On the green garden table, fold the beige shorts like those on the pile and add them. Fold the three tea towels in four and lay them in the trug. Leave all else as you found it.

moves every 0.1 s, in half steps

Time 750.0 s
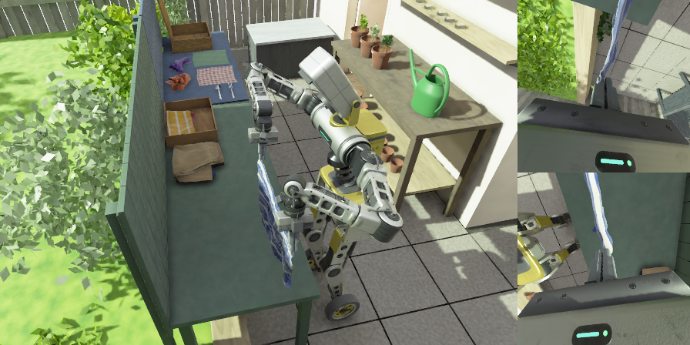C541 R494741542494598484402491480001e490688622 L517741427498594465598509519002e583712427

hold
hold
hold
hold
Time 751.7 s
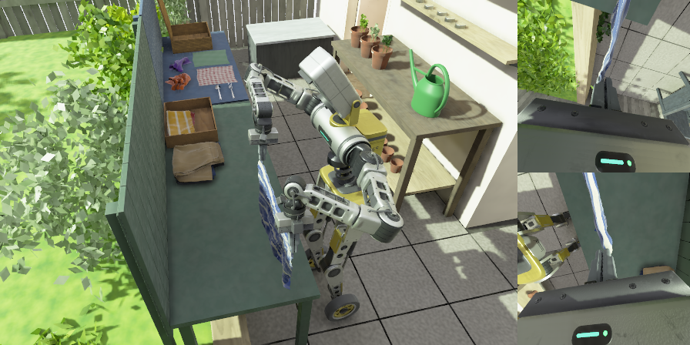C541 R495742541495599486402492480001e490688620 L517743426499594465598508519002e584713427

R507510492510502497500 L507520492495500496500
R506510490511502499500 L507520492495500496500
R505510488511502499500 L507522492497500495500
R506510490510502497500 L505522493497500495500
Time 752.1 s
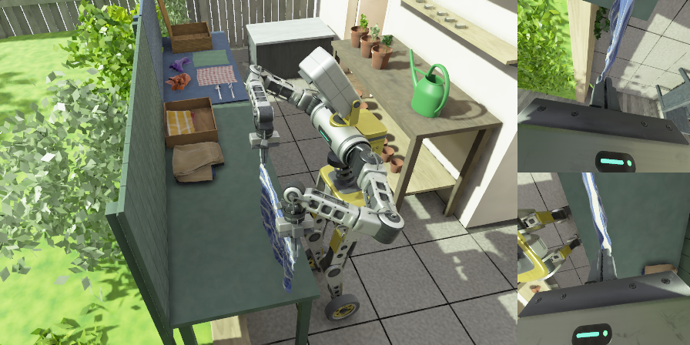C541 R496743538496600493402495481001e489687614 L519747425502593463598505518002e584714426

R504508491 L504516494
R502506495506500499500 L503512496497500499500
hold
R502502499 L501502497499500498500
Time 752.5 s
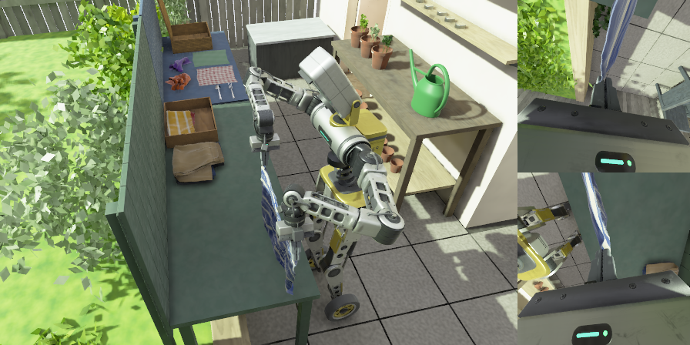C541 R497745537497600497402497481001e489687610 L519750424503592462598504518002e585715426

hold
hold
hold
hold
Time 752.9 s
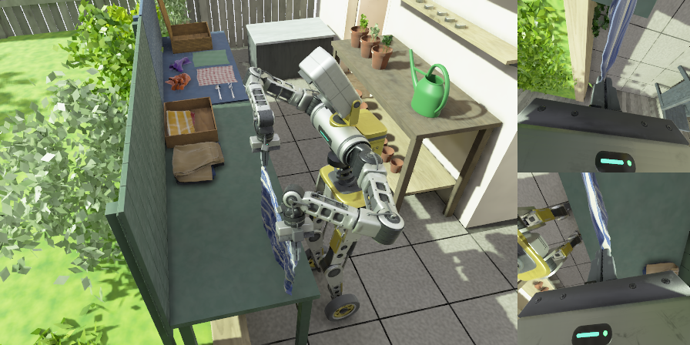C541 R497745537497600497402497481001e489687610 L519750424504592462598503519002e585715426

hold
hold
hold
hold
hold
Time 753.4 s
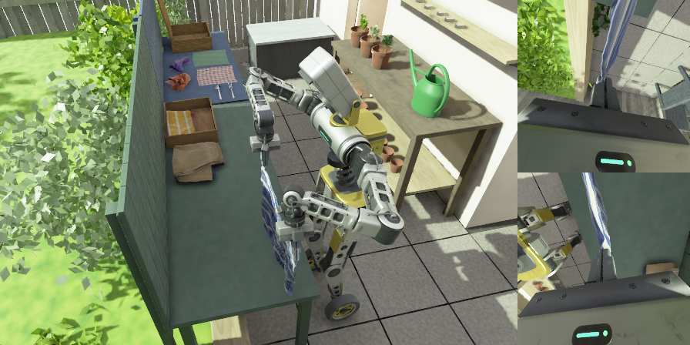C541 R497745537497600497402497481001e489687610 L519749424504592462598504519002e585715426

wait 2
R498506496 L500508496
R496514493499500498500 L498518492499498498500
R494524488 L494526488501498497500
R488530486501500497500 L486532487501500497500
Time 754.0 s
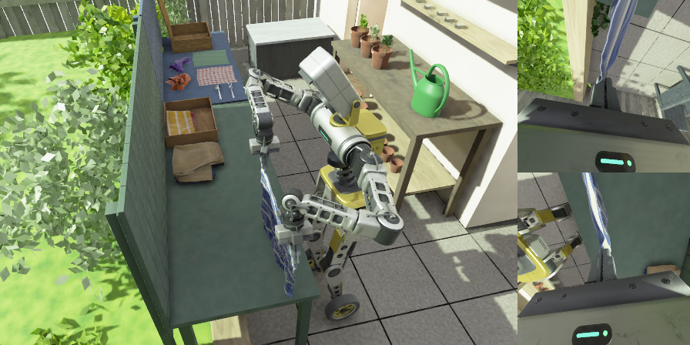C541 R496748535498600496402497481001e488689609 L518753423505592462598503520002e584716426

R486532485500500496500e493514486 L484534486501500497500
R482532487 L482532487500500496500
R476528488499500498500 L477528490
R470524491 L470524491
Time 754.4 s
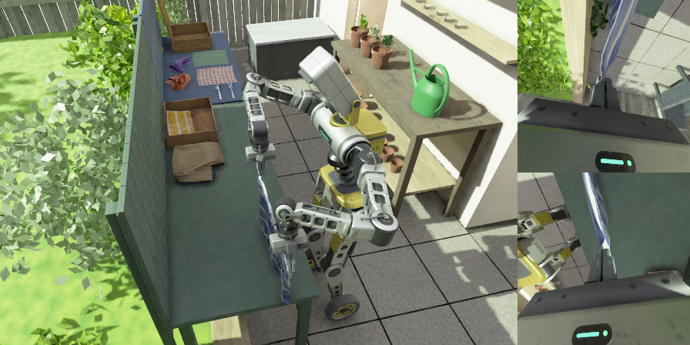C541 R492755532500600496402500481001e487692606 L514760420507593463598500520002e581717427

R467518492 L467520492
R465516493 L465516493
R463514494 L462512492
R463512494 L462512492
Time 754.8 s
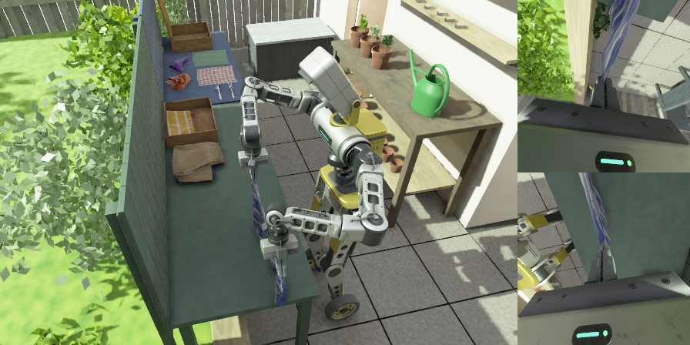C541 R485758531501600496402500481001e485696605 L507763418507592463598500520002e574718428

R463512494 L463512494
R463514494 L465514493500500500500
R463516494e499508489 L465516493
R465518493501500502500 L465518493499500503500e471500510
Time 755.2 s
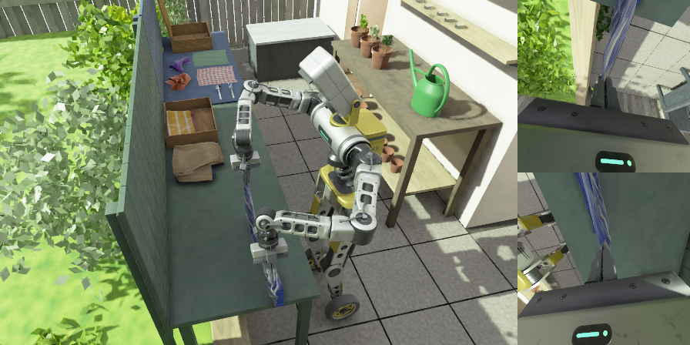C541 R477761529501600496402500481001e485699603 L499766417508593463598500520002e566719430

R465520493500500504500 L467520492500500504500e477500507
R467522492498500505500 L467520492500500504500e480504508
R468524494498500505500 L467524492500502504500e477506507
R468524494500502504500 L468526494498502505500
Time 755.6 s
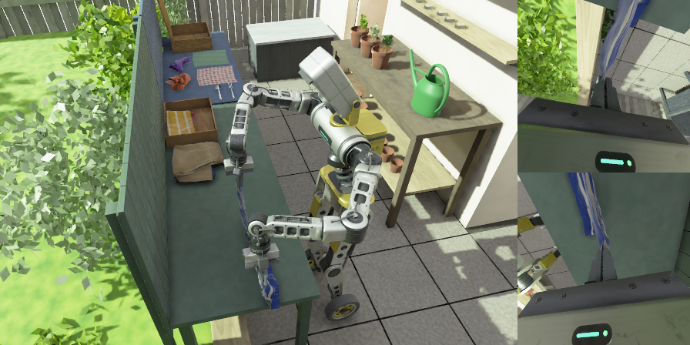C541 R470766528498600495402497481001e484701600 L492771415505593463598503520002e561719431

R468524494500500504500 L470526493498500505500
R470526493498500505500 L470526493500500504500
R470526495498500505500 L470526493500500504500
R470526495498500505500 L470526495499500507500
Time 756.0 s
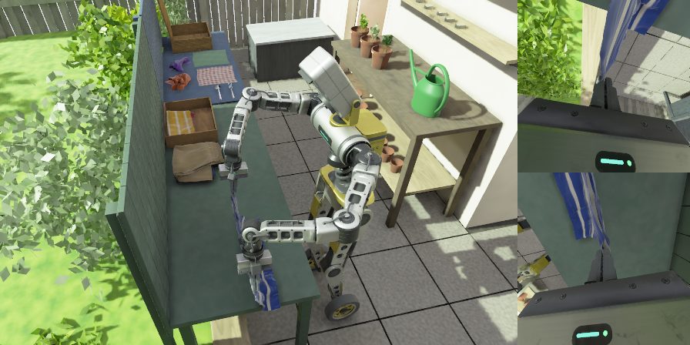C541 R463772526494600495402493481001e484705598 L485777414501593463598506520002e556722434

R470528495499500507500 L470526495499500507500
R470528495500502509500 L470528493499500507500
R470530495498502510500 L470528493498502510500
R470528495498500510500 L472528494498502510500
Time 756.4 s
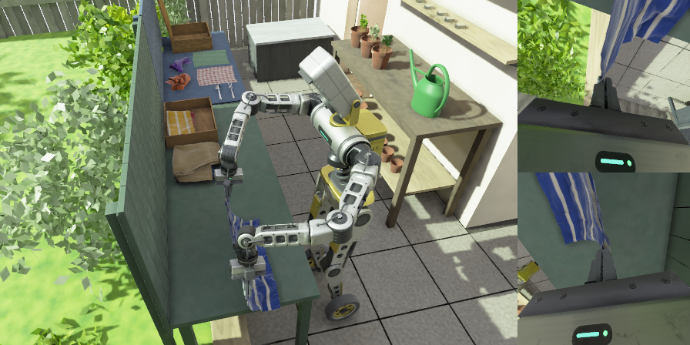C541 R456778525488599494403487481001e483709596 L478783413496593463597512519002e552725436

R472528494498500510500 L474528493498500510500
R472530494498500510500 L472530494498500510500
R473530496498500510500e501510493 L474532493499500512500
R476530497498500510500e501510493 L475530495499500512500
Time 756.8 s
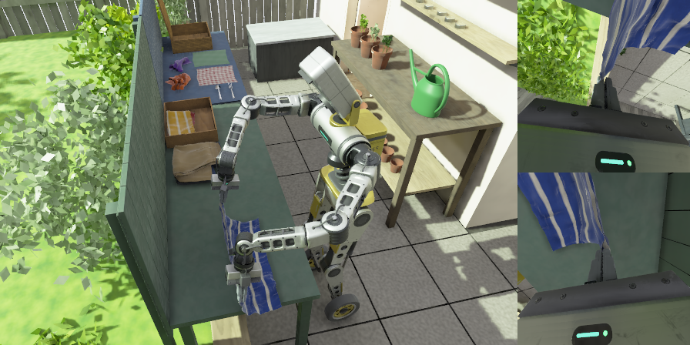C541 R450784524481598493404480481001e483712594 L473789411489592462596520519002e550728438

R480524497497500508500e500508491 L480524497499500507500
R485518497498500505500e501510497 L485518497498500505500
hold
hold
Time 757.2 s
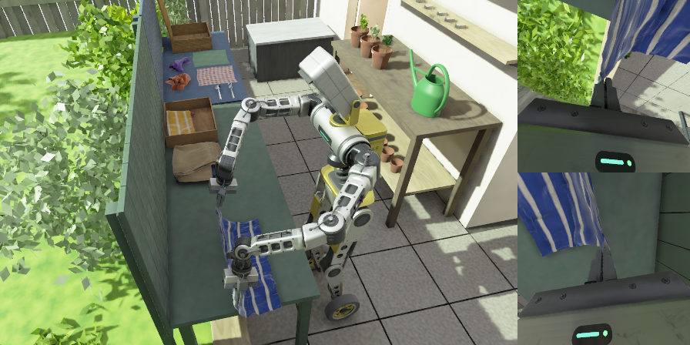C541 R447788523477597491405476481001e483714593 L469794411485591462595524519002e548730439

R500500500 L500498500
hold
hold
hold
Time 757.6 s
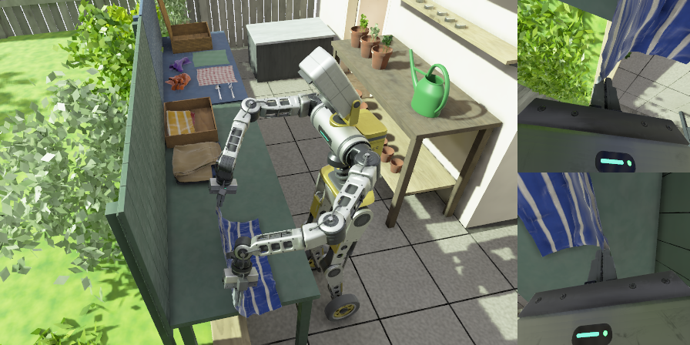C541 R447788523477597492405476481001e483714593 L469793411485591462595524519002e548730439

hold
R501500502
R506500504501500502500 L504500503501502502500
R513500507 L510500506500502504500
R522502511500502504500 L517502511500500504500
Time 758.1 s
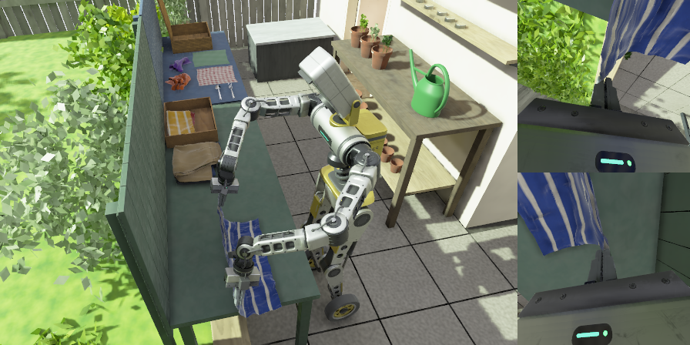C541 R449789524476597492405475481001e483714594 L471793412483591462595526519002e550730438

R527506513501502506500 L519504515501500506500
R530508514501500506500 L519504515501502506500
R530508514501500506500 L521506514503502505500
R530510514501502506500 L523506515503502505500
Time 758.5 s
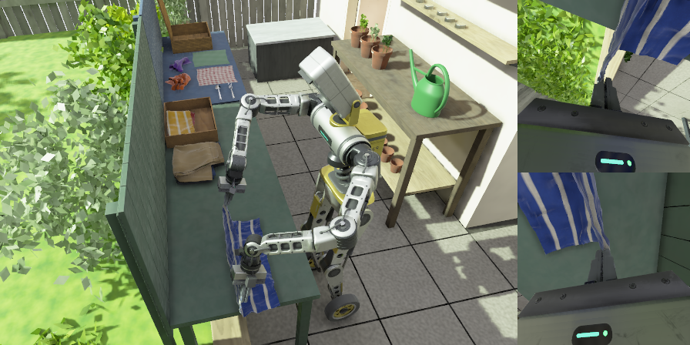C541 R455790527471596493406470482001e483712597 L475795415479591463594529518002e556730434

R531510511503502505500e501490502 L525508514501500506500
R530512509501500506500e501490502 L526508511499500507500
R530512509499500507500e501490502 L525510510500502509500
R528514510500502509500e500498500 L524510508500502509500
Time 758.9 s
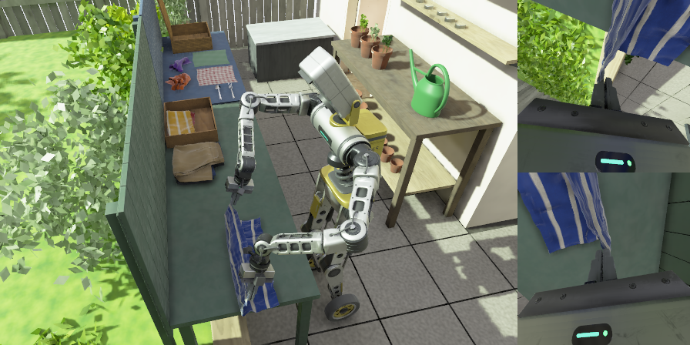C541 R462793530466594493408466482001e483710598 L481796418473589463592535517002e564731431

R526516507498500510500e500504496 L526514507500500509500
R526520507498500510500 L525516505499500512500
R525520505499500512500 L525518505497500513500
R526520502499500512500 L524518503497500511500
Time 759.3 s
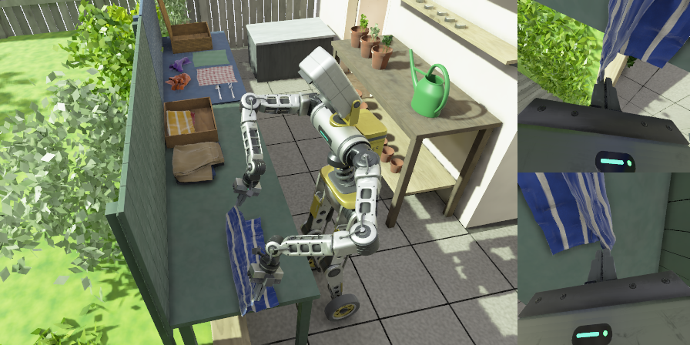C541 R467797531459591492411458483001e483711597 L486800419466586462589542517002e572731429

R524522503498500510500 L524520503498500510500
R522522504497500511500 L524520503499500512500
R522522504497500511500 L524520503499500512500
R524524503498500510500 L521522502498500510500
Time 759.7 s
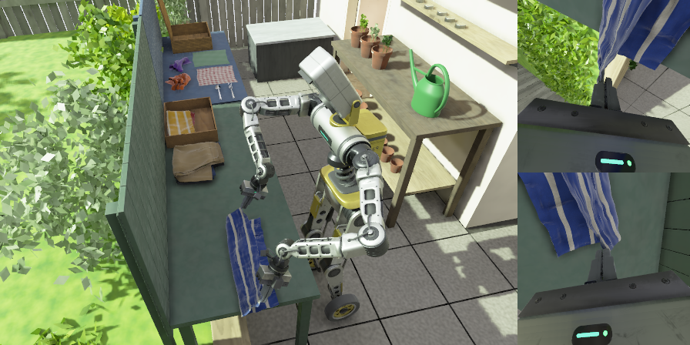C541 R472802532452587490414451484001e483714595 L491804420460583461585549517002e579732428

R521524502500500509500 L521522502497500508500
R521526505500500509500 L521522505497500508500
R521526505497500508500 L521524505497500508500
R520526503497500508500 L520526503499500507500
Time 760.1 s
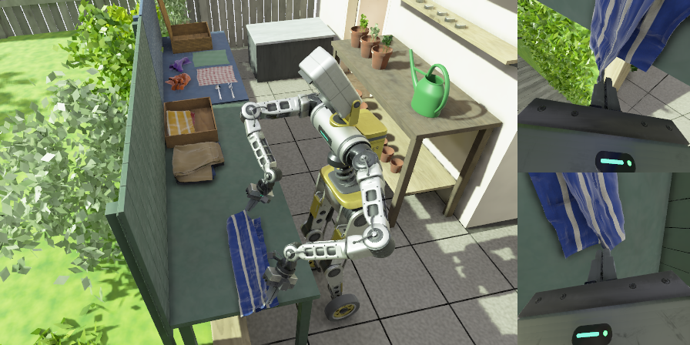C541 R477807532446584489418445484001e483718592 L496809421455580460582554516002e583733428

R520528503499500507500e504518482 L519524502499500507500
R520528503499500507500 L520524503497500508500e511498499
R518526504499500507500 L518526504497500508500e509500500
R518528504499500507500e504542495 L517522502499500507500
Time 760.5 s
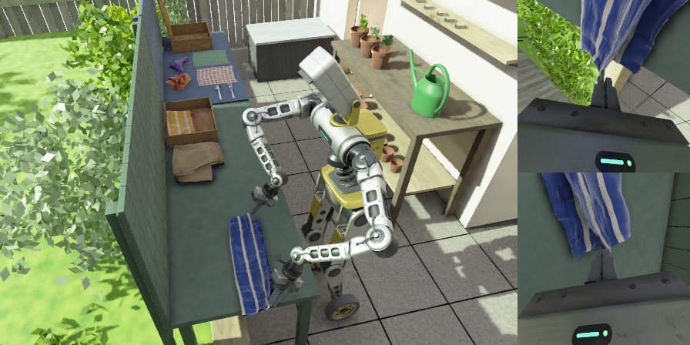C541 R481813533442581489421441484001e484723588 L500815421451577459579559515002e586734428

R518530504499500507500e505554504 L517526502499500507500
R515528503498500505500e505544502 L517524502499500507500
R514528502498500505500e506542504 L517524502
R513524503e507542505 L513518503499500503500
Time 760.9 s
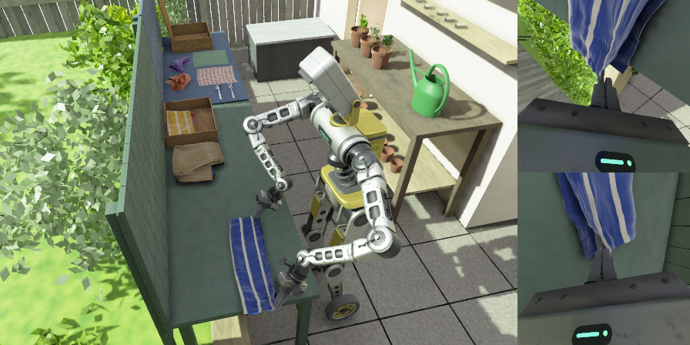C541 R485820534439578488423438485001e485733589 L504820422448575459577562515002e588735428

R510516502499500503500e505532506 L508512503499500503500
R503508501 L504506503
hold
L500500500
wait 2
R501500502 L500502500
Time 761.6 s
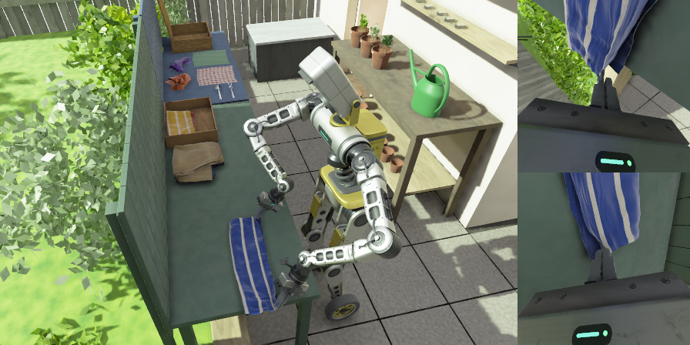C541 R485821534438578488424437485001e486737590 L504821422447574459576563515002e588736428

R501502502 L499504503
R499504503 L500504504
R499506503 L500506504
R502506504 L500506504
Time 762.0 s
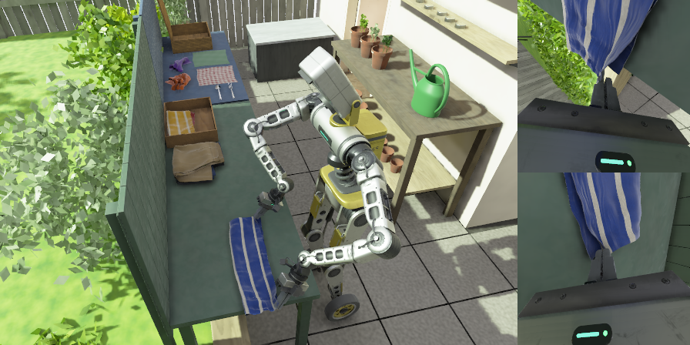C541 R485822534438578488424437485001e486738590 L504822423447574459576563515002e588737428

R502506504 L500506504499498503500
R500506504 L500506504
R499504503500500500514 L499504503500500500513
R497500499 L496500500
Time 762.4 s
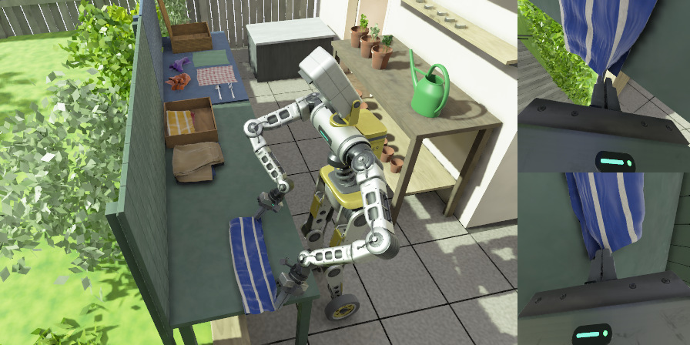C541 R485823535438578488424437485010e486739590 L504823424447574458576563515007e587738428

R495496498500500500516 L493496499500500500519
R493494499 L493494499
R493494499 L493494499
L496496500
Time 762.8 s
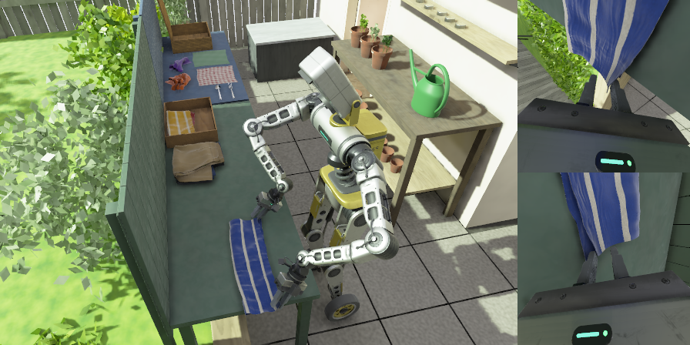C541 R484822535438578488424437485026e486738591 L503822423447574458576563515026e586738428

R500498500 L500498500
R512496501 L513496503
R522492504 L524494503
R534492505498498492500 L532492506504502494500
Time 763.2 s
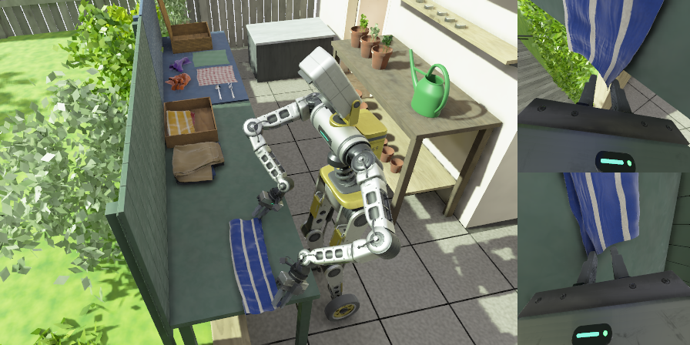C541 R486821535438578488424437485026e486738591 L505821424447574458576563515026e588737428

R539488507498496483500 L538488508509504486500
R540476508498494479500 L540478508512506480500
R538464508497494477500 L539466507511506478500
R530454507494494476500e486458539 L531454504514506479500
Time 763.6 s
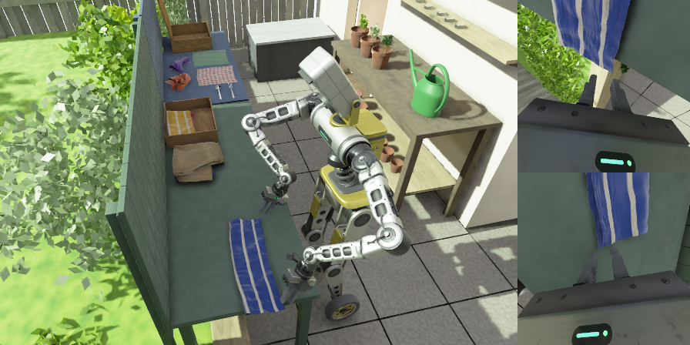C541 R495816537451586484416448483026e484734596 L514816426456583466584552516026e595730427

R520450503493494477500e489454539 L520450503515506481500
R510468502494496485500 L509466504510504488500
hold
L500500500502500499500
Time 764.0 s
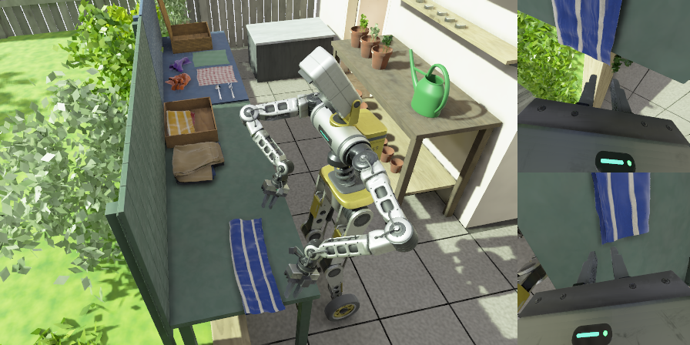C541 R498809538461590480411458483026e482728602 L516809426462589473589543517026e599726427

R499500498
L499500498
R500498500 L499500498500500500524
R499492503502500499500 L499496498504496500500
